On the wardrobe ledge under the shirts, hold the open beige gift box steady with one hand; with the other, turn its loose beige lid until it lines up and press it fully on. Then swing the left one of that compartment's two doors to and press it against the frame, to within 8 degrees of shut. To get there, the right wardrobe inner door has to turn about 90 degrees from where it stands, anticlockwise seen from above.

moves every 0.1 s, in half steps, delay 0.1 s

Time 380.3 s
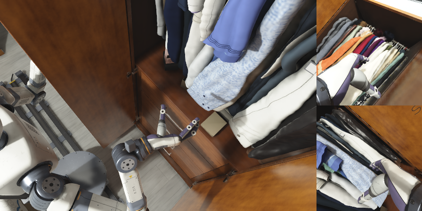C568 R531672314541496591591495458096t515488623i521606624m504606625r487607622l472604602e496741231 L429707432597500524523531408096t515512623i521394624m504394625r487393622l472396602e351790385

hold
R500504506503498497500 L495516506496498499500
R501514514505496494500 L485540514487496497500
R500524521508494491500 L474568520478492494500
R499530526508494488500 L467584522474488493500
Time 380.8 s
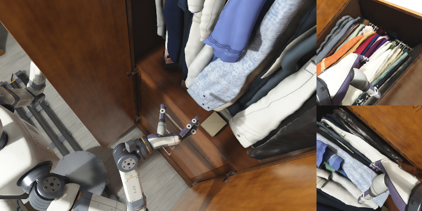C568 R531674316539492592592494460096t515488623i521606624m504606625r487607622l472604602e495745231 L426714434597500526525524406096t515512623i521394624m504394625r487393622l472396602e349793379

R496538529509492484500 L460600521471486493500e464532414
R495548530510490482500 L456608517470486495500e437524423
R489558528510490482500 L454610510471486496500e428516428
R482566527509492481500 L451612504473486497500e424510429
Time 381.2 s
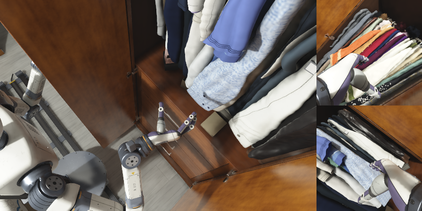C568 R530683322532483593593486465096t515488623i521606624m504606625r487607622l472604602e489756231 L418734438594502535535504406096t515512623i521394624m504394625r487393622l472396602e339798364

R477570520504494480500 L450612496476486500500e417502434
R475572516502498483500 L450610490476486503500e421494432
R475572510500500484500 L448608483478486504500e421488432
R474570509498500485500 L446606476476488506500e424482432
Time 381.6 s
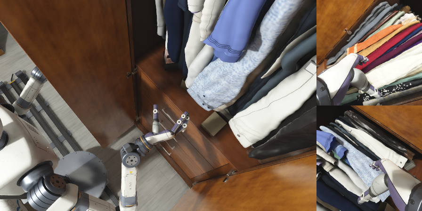C568 R525695325528478593591476467096t515488623i521606624m504606625r487607622l472604602e481767230 L409753437591508542542491410096t515512623i521394624m504394625r487393622l472396602e327798354

R472570507496502486500 L446602468479488508500e418474438
R469570505494504486500 L445600462479490508500e425470434
R469570505492506488500 L445598456481490510500e427464435
R468568503489506488500 L445596451481490510500e434460433
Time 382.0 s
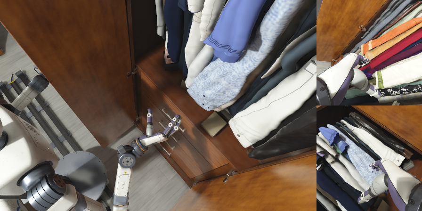C568 R520708326528478594588467466096t515488623i521606624m504606625r487607622l472604602e469779229 L398774431587518546549481415096t515512623i521394624m504394625r487393622l472396602e312794340

R466566505488508489500 L444590445481492512500e431452442
R465566506487510491500 L444588440482494514500e438450440
R467560510485512492500 L444582431482494514500e436444449
R467554513486514495500 L443578425483494517500e447442439
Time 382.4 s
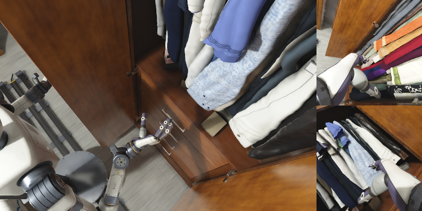C568 R513721327532484593583458464096t515488623i521606624m504606625r487607622l472604602e455787229 L387792420582531548556475421096t515512623i521394624m504394625r487393622l472396602e299785328

R474542514484512497500 L446570422483496517500e460442430
R477534517486510498500 L447568418483498517500e473440419
R480526517487508499500 L451560416484498515500e477440423
R483518517489508501500 L454550419485498514500
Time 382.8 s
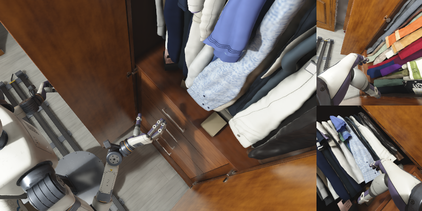C568 R508730330539492592579452462096t515488623i521606624m504606625r487607622l472604602e447791231 L376806404577545546561473425096t515512623i521394624m504394625r487393622l472396602e291774314

R488512513492504500500 L462538429487500512500
L470530441489500512500
L482518460493502507500
L492510479
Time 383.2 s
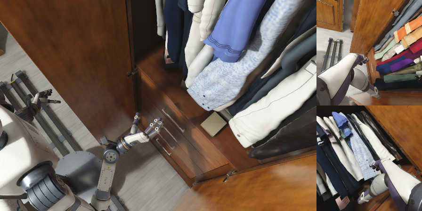C568 R506732332541496591578451462096t515488623i521606624m504606625r487607622l472604602e446792232 L369814391572554542563472428096t515512623i521394624m504394625r487393622l472396602e289763302

R500500500 L497502495499500501500
Le496500507
R499500501
L501500501
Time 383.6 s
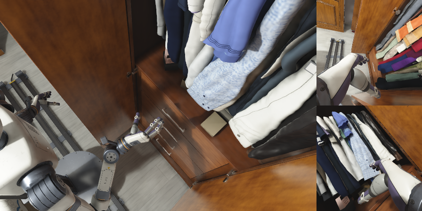C568 R506732332541496591578451462096t515488623i521606624m504606625r487607622l472604602e446792232 L368814389572556542564472428096t515512623i521394624m504394625r487393622l472396602e288761300

B500499500
B500493500
B500483500
B500471500
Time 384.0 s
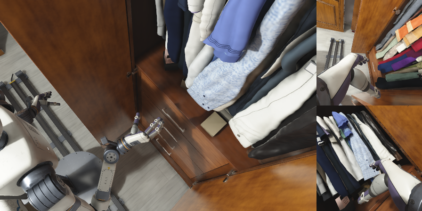C568 R507732331541496591578450463096t515488623i521606624m504606625r487607622l472604602e447792232 L369815388572556541563471428096t515512623i521394624m504394625r487393622l472396602e289761300

B500460501
B500450501
B500442501
B501437500
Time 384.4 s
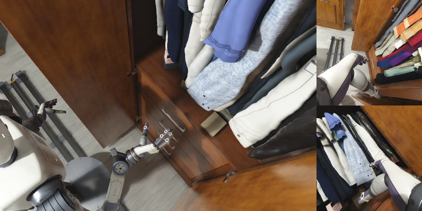C568 R519732318541496591578451463096t515488623i521606624m504606625r487607622l472604602e457792220 L381815375572556542564471428096t515512623i521394624m504394625r487393622l472396602e299761288

B501433501
B500433501
B499432501
B500435501
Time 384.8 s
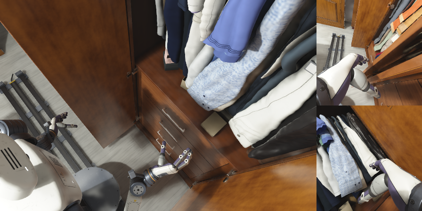C568 R537732297541496591579451463096t515488623i521606624m504606625r487607622l472604602e475792199 L399815353572556542564472429096t515512623i521394624m504394625r487393622l472396602e317761267

B500440501
B500447500
B500456500
B500465500
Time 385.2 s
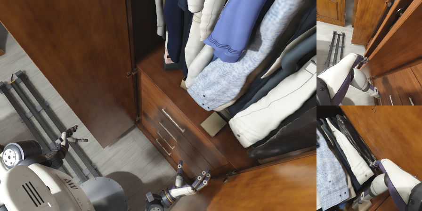C568 R554732277541496591579451463096t515488623i521606624m504606625r487607622l472604602e492792180 L415814334572556542564472429096t515512623i521394624m504394625r487393622l472396602e333761247

B500476501
B500488500
hold
hold
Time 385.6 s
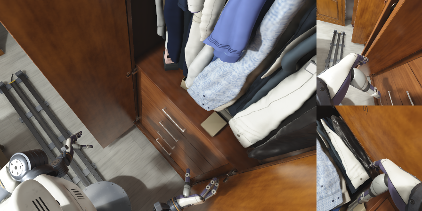C568 R559732271541496591579451463096t515488623i521606624m504606625r487607622l472604602e499792171 L421814327571556542564472429096t515512623i521394624m504394625r487393622l472396602e341761239

hold
hold
hold
hold
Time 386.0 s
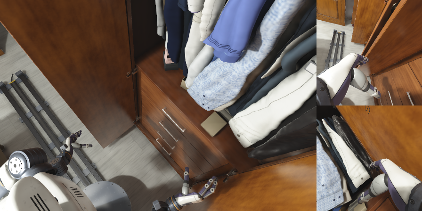C568 R558732272541496591579451463096t515488623i521606624m504606625r487607622l472604602e499792172 L420815328572556542564471429096t515512623i521394624m504394625r487393622l472396602e340761239

hold
hold
hold
Lt500504499i500495498m500498499
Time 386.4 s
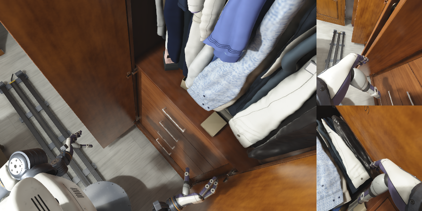C568 R559732272541496591579451463096t515488623i521606624m504606625r487607622l472604602e499792171 L420815328572556542564472429096t515512623i521394624m504394625r487393622l472396602e341761239

Lt498512494i500491495m500491495r500495497l500498498
Lt501519489i500480487m500483489r500487492l499491494
Lt501518486i500481485m500482487r500484489l499487490
Lt502513489i500486488m500489491r500483488l497481483
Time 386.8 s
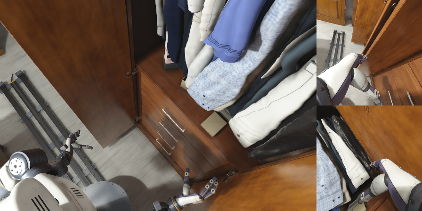C568 R559732272541496591579451463096t515488623i521606624m504606625r487607622l472604602e499792171 L421815328572556542564472429096t515530613i521377614m504378615r487381614l471389597e341761239

Lt500506494i500493493m500492493l498487487
Lt499502497m500495496r500493494
Ll500497496
hold
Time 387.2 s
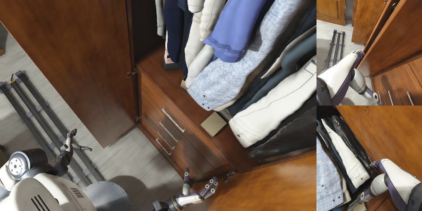C568 R559732272541496591579451463096t515488623i521606624m504606625r487607622l472604602e499792171 L420815328572556542564472429096t515536606i521370607m504370609r487370605l469376585e341761239

Rr500498500
Ri501500500m501500500r500475500l501490505
Ri502500500m502500500r501445484l504460505
Ri502500500r502442458l507438483
Rr502464448l506450456
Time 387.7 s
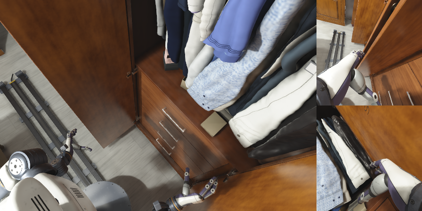C568 R559732272541496591579451463096t515488623i522605624m505606625r488576620l473588609e499792171 L420815328572556542564472429096t515536606i521370607m504370608r487369604l470376585e341761239

Rr501489463l503478457
Rr501499485l500498475
Rr501500496l500500494
R500502503r500500499l501500498 L506498503t500496505i500508506m500507506r500507506l502507507
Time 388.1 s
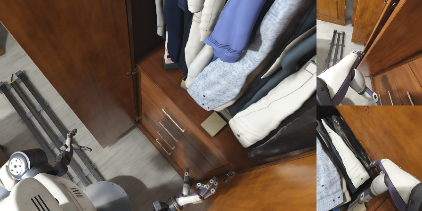C568 R559732272541496591579451463096t515488623i523606624m506606625r490540567l479539563e499792171 L420815328572556542564472429096t515536606i521370607m504370608r487369604l470376585e341761239

R499506507496502504500l501500498 L526494513503506497500t500488510i500513510m500512510r500512510l502511511e496522531
R498512514492504509500l500501498 L551488527505510494500i500512510m500512510r500512510l501512511e486542576
R497518521489506512500 L573484541507514493500t500491506i500511508m500512508r500512509l500511509e491560602
R497522527488506513500 L585478549508516494500t500494504i500512508m500513508r500513508l500514509e511568601
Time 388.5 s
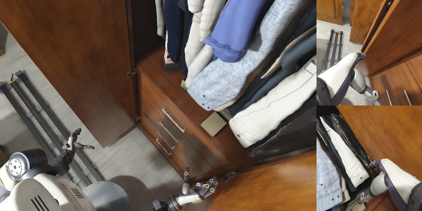C568 R559733272542499591579452463096t515488623i523606624m506606625r490540566l479539560e500792173 L425813330574554541561472426096t515527614i521381616m504380617r487380614l472389597e340765245

R496524529487508515500 L595474550510518492500i500513507m500513506r500514506l500512507e530572592
R494526527485508516500 L600466550511520494500t500496502i500515505m500512503r500514503e543572593
R494528524485508519500 L602460548511520494500t500495503i500514503m500512501r500512501l500510504e550568594
R491530525484508521500 L600456550511518497500t500492504i500512500m500512500r500512500l501511503e557560595
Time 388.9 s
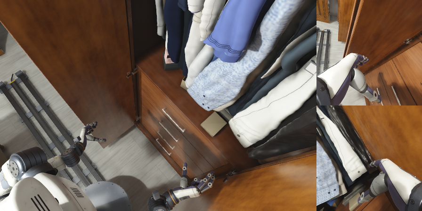C568 R558739278546513588582457463096t515488623i523606624m506606625r490540566l479539560e502794181 L446807341581547534549474417096t515519619i521400626m504398625r487399622l472404607e347782268

R489532525486508522500 L599454549511518497500t500490504i500510499m500512500r500511500l501511502e565554596
R489534525486508522500 L599450549513518498500t500488503i500509499m500512500r500511500l500512500e570546595
R490536520486508522500 L597446544511518499500t500490502i500512500m500512500r500511500l500510500e574540594
R488536519486508522500 L597442544511516499500t500488501i500513500m500512500r500512500l500510500e581532595
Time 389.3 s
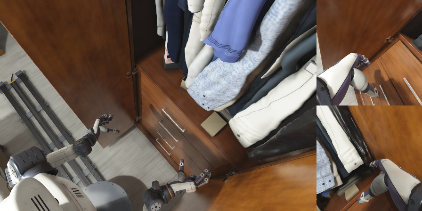C568 R556745282548526584586465462096t515488623i523606624m506606625r490540566l479539560e501795188 L463799349586543528540480411081t515509624i521412625m504412625r487412622l473418610e356790282

R488540516487508523500 L596438543511514502500t500487500i500512500m500512500r500512500l500504500e587524592
R488544516488508522500 L594436545513512504500t500489500i500511500m500512500r500512500l500504500e592516589
R489548512488506522500e500500524 L592434545512510505500t500489500i500504500m500505500r500506500l500503500e598508585
R491550510487506523500e514496515 L589432545510510507500t500488500i500504500m500505500r500504500e603500582
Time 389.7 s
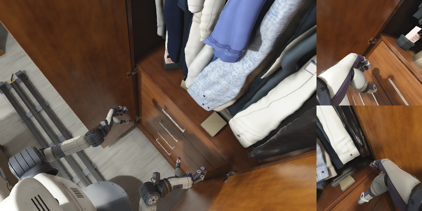C568 R553754286547542578588476460096t515488623i523606624m506606625r490540566l479539560e498797198 L484786358588542523530488405048t515492625i521429625m504429625r487429622l473428610e378795304

R495554506489506525500e512496514 L587428544509508508500t500488500r500502500e609492576
R499556504489508525500e502498513 L587424544508504510500t500488500e616482572
R500562500487508523500e504498504 L584424544505500512500t501495499i500504499m500502499e620474567
R504562496487506521500e514494496 L582420547504496514500t501486497i500509499m500504499e627462563
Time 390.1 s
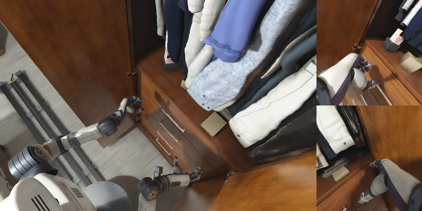C568 R552766287543555572589487457096t515488623i523606624m506606625r490540566l479539560e500796200 L501772367586546522527496404031t515478625i521432625m504432625r487431622l473430610e400792319

R508562491487506521500e511496491 L580420545502492515500t500495499i500501500m500501500e630452555
R512556487488506519500e503500494 L576418544499486516500t501488497i500503499m500502499e633442547
R512550484491508516500e496502496 L569422537497482516500t499504502i500495501m500498501e623430546
R512544484492506515500 L560426532495478514500e603418553
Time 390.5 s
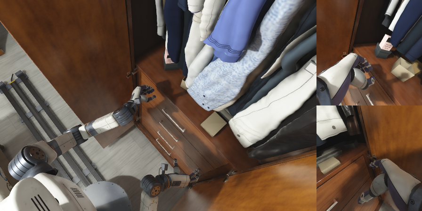C568 R554778285538566565589495454096t515488623i523606624m506606625r490540566l479539560e501796198 L516757376579554527533499406016t516467622i521437624m504435624r487431622l473430610e425782329

R511538485494506513500 L545440525496478513500t499507502e578420548
R508530488493504510500 L529454518498480509500m500499500e558438528
R504518493 L515476508
L506490503499496501500
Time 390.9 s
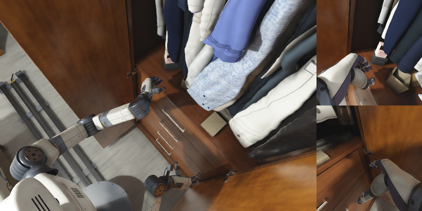C568 R555785282534572561587500451096t515488623i523606624m506606625r490540566l479539560e500796197 L524746381570561536546500411027t515474625i521433625m504432625r487431622l473430610e438769335

hold
hold
hold
hold
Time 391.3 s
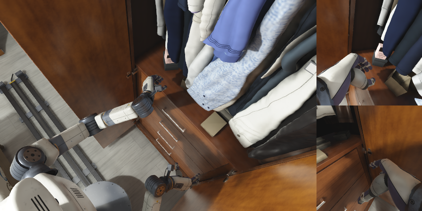C568 R555785282534572560587500451096t515488623i523606624m506606625r490540566l479539560e500796197 L524745381570562536547500411027t515474625i521433625m504432625r487431622l473430610e438769335

L518506510503498497500
L538510521505496494500e510484507
L557514532507494490500e516474515
L566516540508492488500e525470509
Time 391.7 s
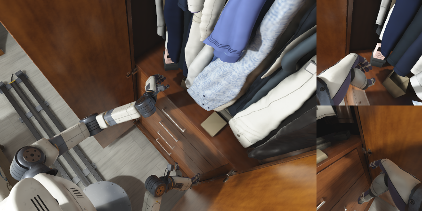C568 R555785282534572560587500451096t515488623i523606624m506606625r490540566l479539560e500796197 L530747384571558540549500413027t515474625i521433626m504432625r487431622l473430610e440766336

L573524544508492485500e538474494
L579526544509492487500e546470485
L576528544508494488500
L574530543507494490500
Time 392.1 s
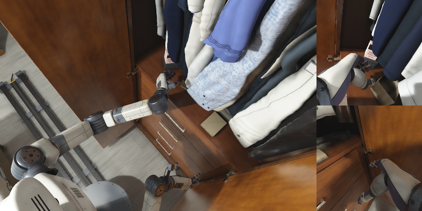C568 R555785282534572560587500451096t515488623i523606624m506606625r490540566l479539560e500796197 L543751392573551546553501415027t515474625i521433626m504432625r487431622l473430610e446762335

L563530538504496493500
R500500500 L554530533503498494500t500494500i500505500m500505500r500506500l500505500
L540524525503498497500
L529520518t500494500i500506500m500505500r500506500l500506500
